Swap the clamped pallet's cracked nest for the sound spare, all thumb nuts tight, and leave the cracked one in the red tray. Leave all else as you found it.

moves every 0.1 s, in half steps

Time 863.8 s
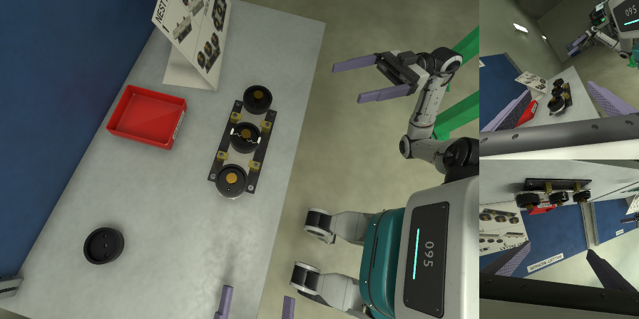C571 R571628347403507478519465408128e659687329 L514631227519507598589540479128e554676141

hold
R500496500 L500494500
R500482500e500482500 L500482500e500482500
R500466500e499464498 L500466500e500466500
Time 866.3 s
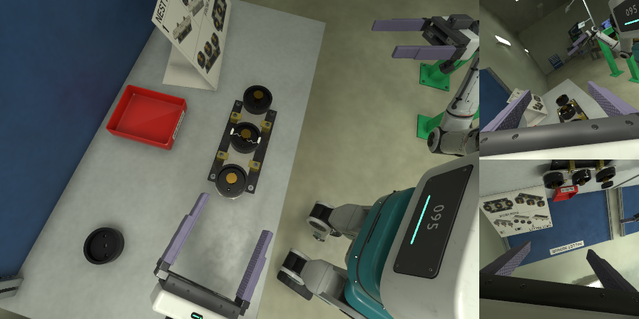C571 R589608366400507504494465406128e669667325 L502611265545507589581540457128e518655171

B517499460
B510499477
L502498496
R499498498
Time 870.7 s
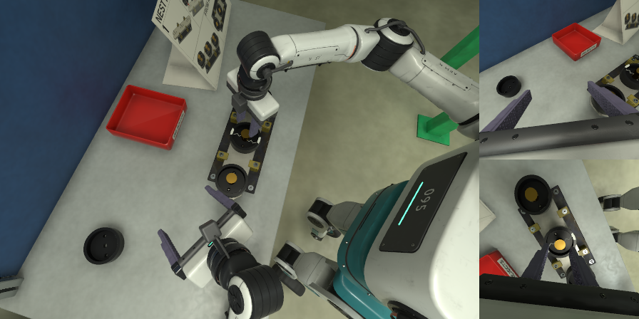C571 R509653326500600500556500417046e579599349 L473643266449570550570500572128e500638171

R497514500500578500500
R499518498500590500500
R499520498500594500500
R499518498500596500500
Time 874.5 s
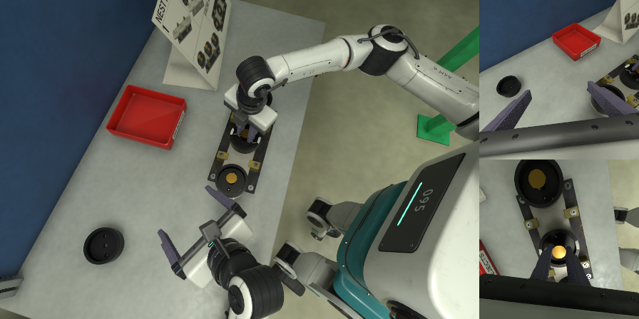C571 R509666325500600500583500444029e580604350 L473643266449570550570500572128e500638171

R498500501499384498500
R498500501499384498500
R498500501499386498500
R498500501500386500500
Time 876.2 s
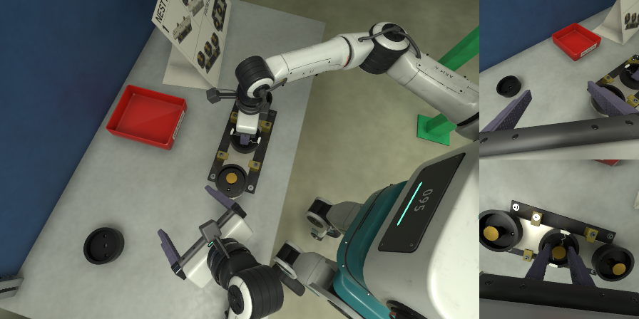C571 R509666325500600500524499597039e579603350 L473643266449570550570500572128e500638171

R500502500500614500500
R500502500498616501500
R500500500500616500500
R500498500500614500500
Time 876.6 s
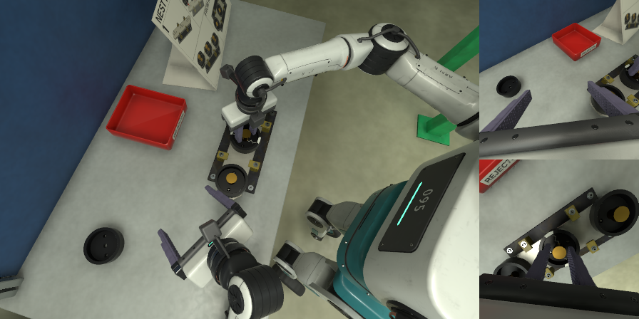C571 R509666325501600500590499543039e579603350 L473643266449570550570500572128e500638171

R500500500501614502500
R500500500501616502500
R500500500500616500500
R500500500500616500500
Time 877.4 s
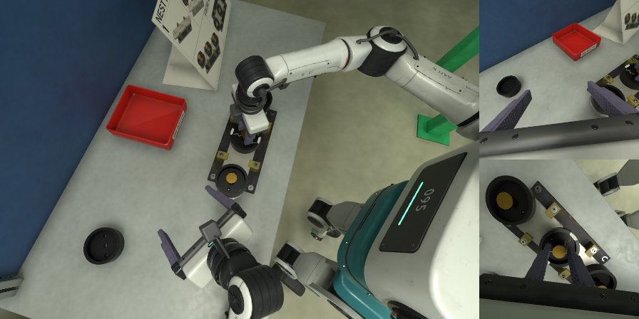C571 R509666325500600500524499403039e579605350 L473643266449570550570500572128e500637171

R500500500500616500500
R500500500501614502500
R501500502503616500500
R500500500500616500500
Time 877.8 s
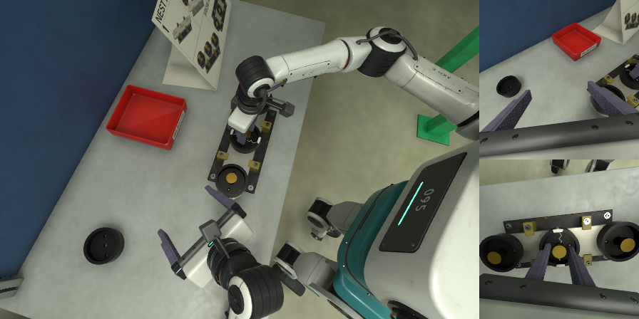C571 R509666325500600500439500420039e579606350 L473643266449570550570500572128e500637171

R499500498500614500500
R500500500500616500500
R500500500500616500500
R501500502500614500500
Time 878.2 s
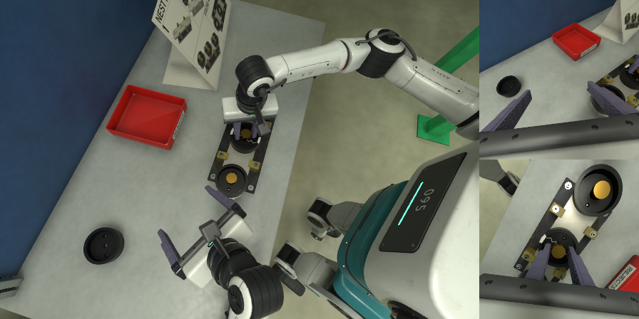C571 R509666325500600500400500496039e579606350 L473643266449570550570500572128e500637171

R500500500500614500500
R500500500502608499480
R500500500502568499500
R500500500500518500500
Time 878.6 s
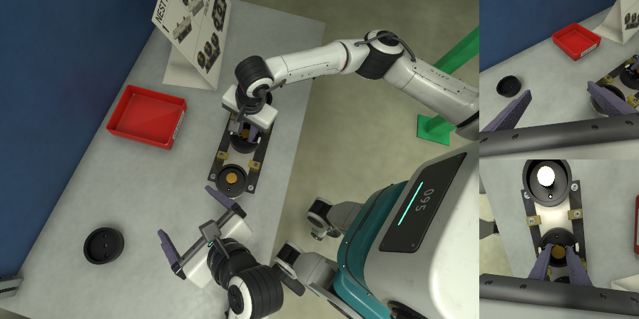C571 R509666325501600500417500556029e579607350 L473643266449570550570500572128e500637171

R500500500500458500500
R498500501500408500500
R498500501498386501500
R498500501498382501500
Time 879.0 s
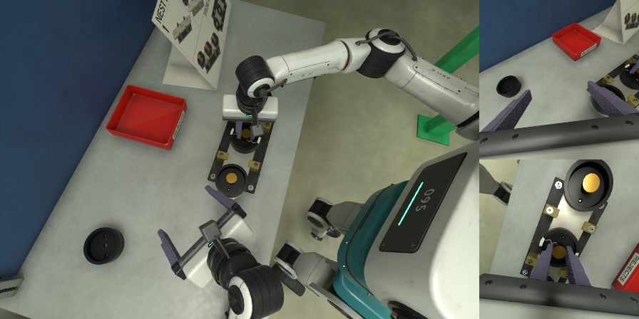C571 R509666325500600500400500491029e579606350 L473643266449570550570500572128e500637171

R498500501500384500500
R498500501500384500500
R498500501500384500500
R498500501500384500500
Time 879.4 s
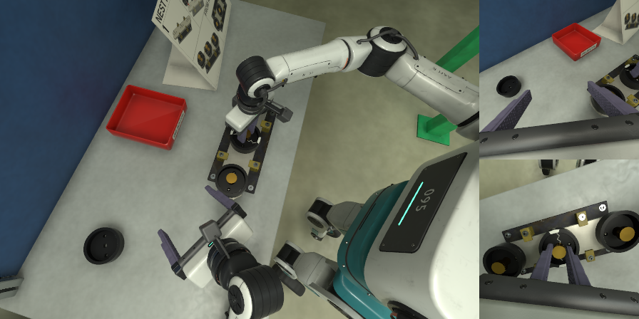C571 R509666325500600500443500418029e580605350 L473643266449570550570500572128e500637171

R498500501499382498500
R498500501499382498500
R498500501500384500500
R498500501500384500500
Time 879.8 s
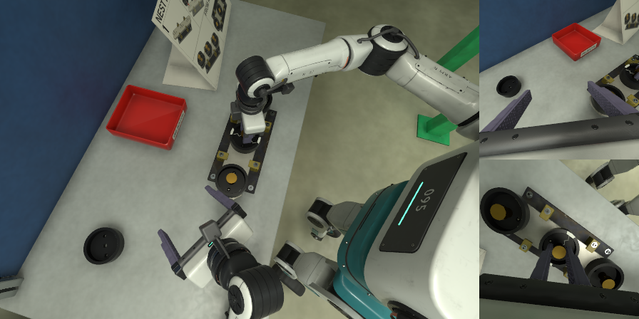C571 R509666325500600500518500402029e580604350 L473643266449570550570500572128e500637171

R498500501500384500500
R498500501499384498500
R498500501499384498500
R498500501499384498500
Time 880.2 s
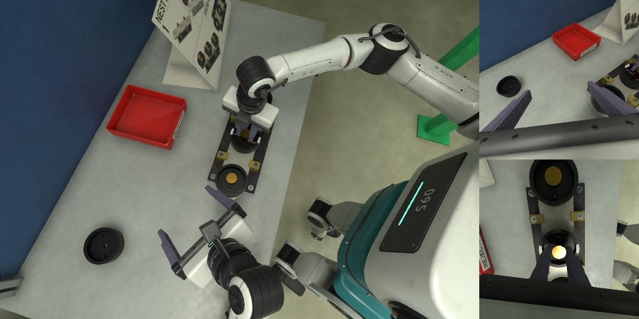C571 R509666325500600500587500452029e580604350 L474643266449570550570500572128e500637171

R498500501499384498500
R498500501499384498500
R498500501499384498500
R498500501499384498500
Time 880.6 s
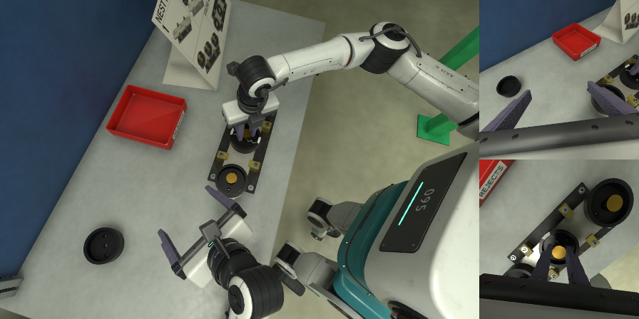C571 R509666325499600500593500537029e580603351 L473643266449570550570500572128e500637171

R498500501499384498500
R498500501502384499500
R498500501502384499500
R498500501500392500510
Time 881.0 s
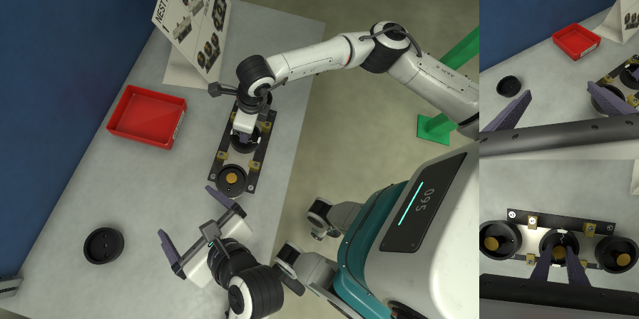C571 R509666325500600500520500598029e580603351 L473643266449570550570500572128e500637171

R498500501500430500509
R498500501502472499500
hold
hold
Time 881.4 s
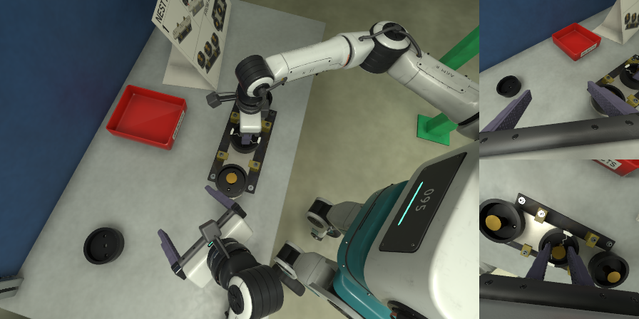C571 R509666325500600500498500600038e580602350 L473643266449570550570500572128e500637171

hold
hold
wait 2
R500500500500550500500
R500500500500598500500
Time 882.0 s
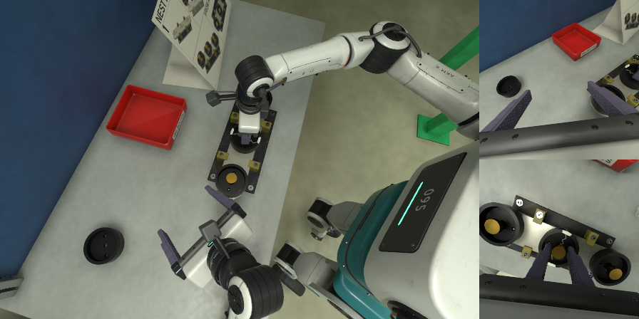C571 R509666325500600500514500599038e579602350 L473643266449570550570500572128e500637171

R502500499500614500500
R502500499501616502500
R500500500501616502500e500508500
R500500500500614500500
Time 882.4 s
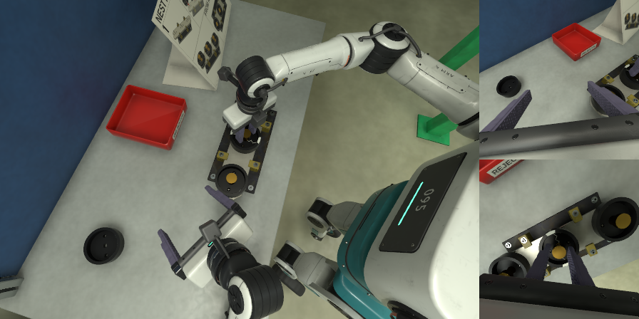C571 R509666325500600501579500561038e580603350 L473643266449570550570500572128e500637171

R500500500500614500500
R500500500500616500500
R500500500501616502500
R500500500501616502500
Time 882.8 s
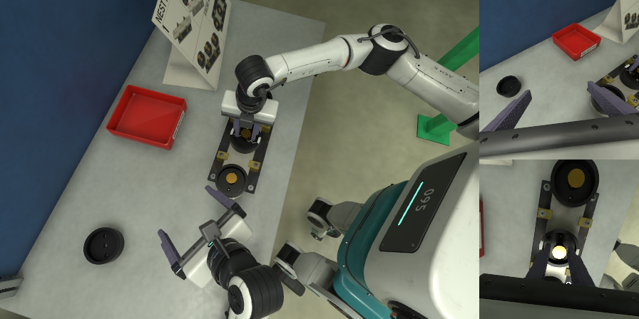C571 R509665325500600500594500467038e579604350 L473643266449570550570500572128e500637171

R500500500500616500500
R500500500500614500500
R499500498501614502500
R500500500501616502500
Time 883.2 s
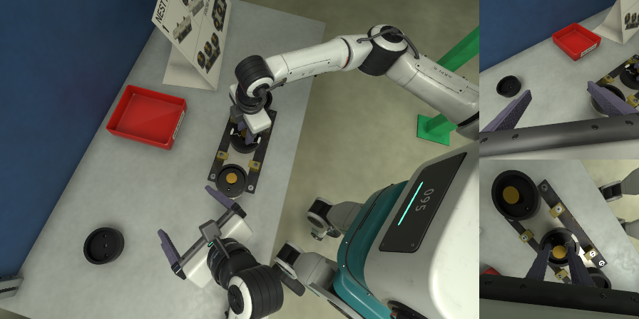C571 R509665325500600500545500411038e579604350 L473643266449570550570500572128e500637171

R500500500500616500500
R500500500500616500500
R500500500501614502500
R500500500501614502500
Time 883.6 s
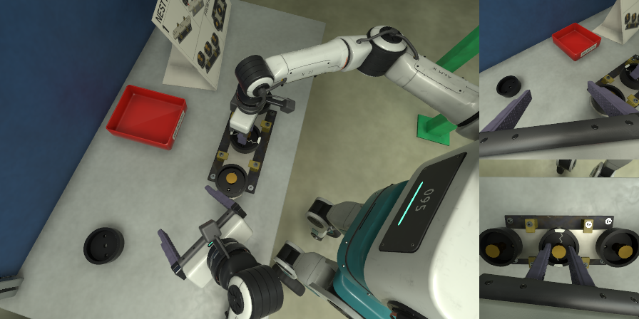C571 R509665325500600500449500414038e579605350 L473643266449570550570500572128e500637171

R500500500500616500500
R500500500500616500500
R500500500500616500500e499512498
R500500500500616500500
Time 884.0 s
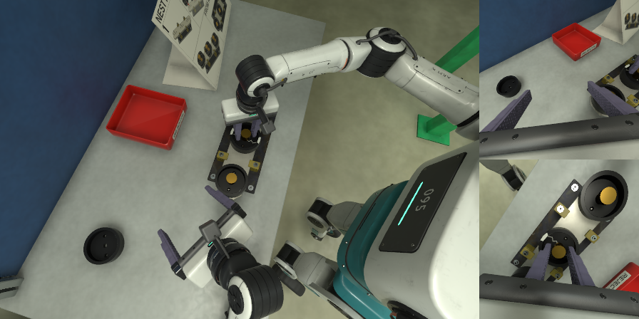C571 R509665325500600500401500486038e580606350 L473643266449570550570500572128e500637171

R500502500502614499500
R500500500502606499481
R500500500500568500500
R500500500500518500500
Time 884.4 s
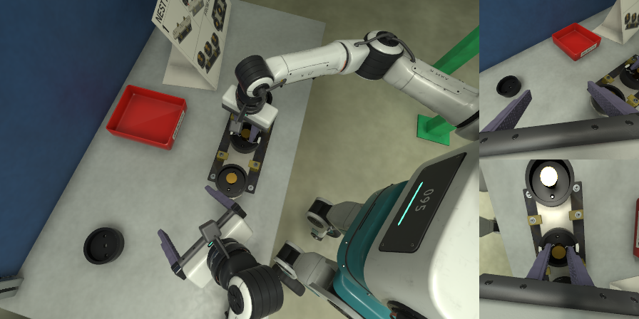C571 R509666325500600500415500553036e579608350 L473643266449570550570500572128e500637171

R498500501500456500500
R498500501500408500500
R498500501500388500500
R498500501500384500500
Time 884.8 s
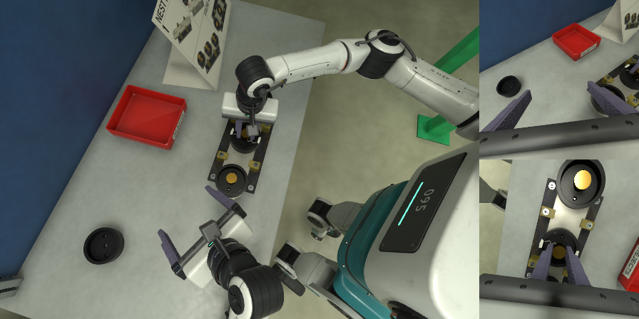C571 R509666325500600500400500503029e579607350 L473643266449570550570500572128e500637171

R498500501500384500500
R498500501500382500500
R498500501499382498500
R498500501499384498500
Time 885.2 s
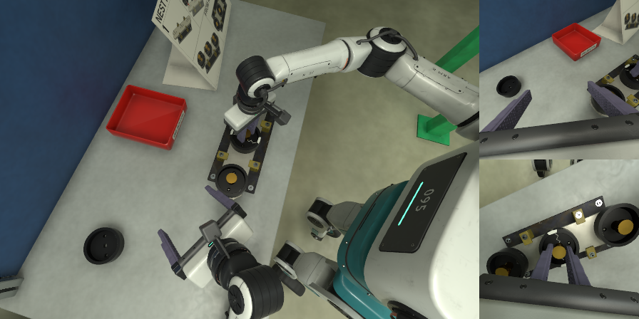C571 R509665325500600500435500424029e579605350 L474643266449570550570500572128e500637171

R498500501500384500500
R498500501500384500500
R498500501499384498500
R497500500499384498500
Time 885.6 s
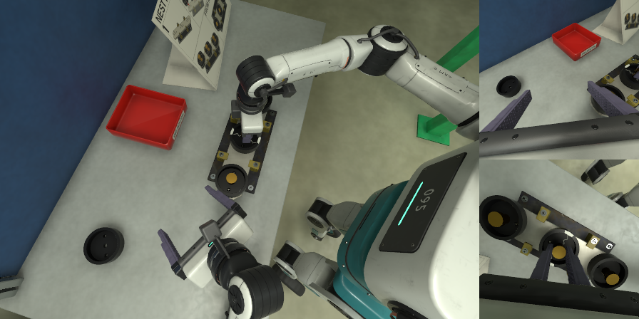C571 R509665325500600500518500402029e580605350 L473643266449570550570500572128e500637171

R497500500500384500500
R497500500497384500500
R497500500499384498500
R497500500500384500500
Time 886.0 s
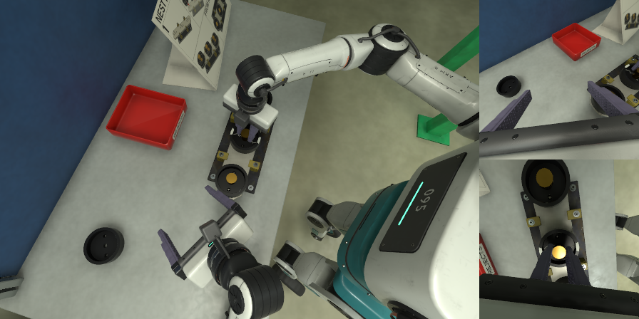C571 R509665325500600500588500452029e580604350 L474643266449570550570500572128e500637171

R497500500499384498500
R497500500499384498500
R497500500499384498500
R500500500499384498500
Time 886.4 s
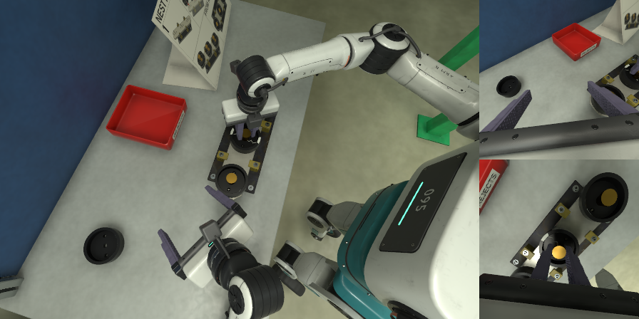C571 R509665325500600500593500538029e580603350 L474643266449570550570500572128e500637171

R500500500499384498500
R500500500499384498500
R500500500499386498500
R500500500499394498510
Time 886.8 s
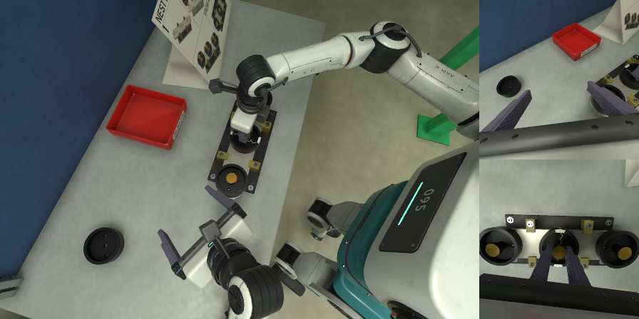C571 R509665325500600500540500592029e580603351 L473643266449570550570500572128e500637171

R500500500500432500500
R500500500500474500500
hold
hold
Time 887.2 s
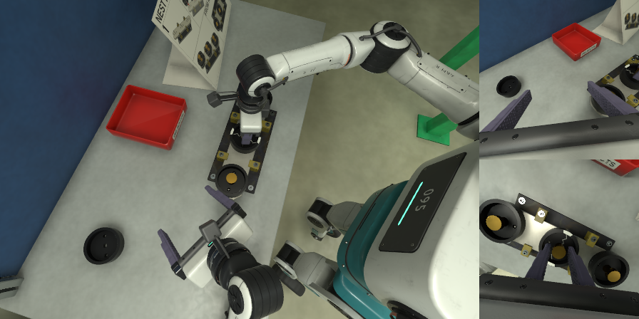C571 R509665325500600500499500600039e580603351 L473643266449570550570500572128e500637171

R500500500500500500500
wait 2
R500500500500548500500
R500500500500598500500
R500500500500614500500
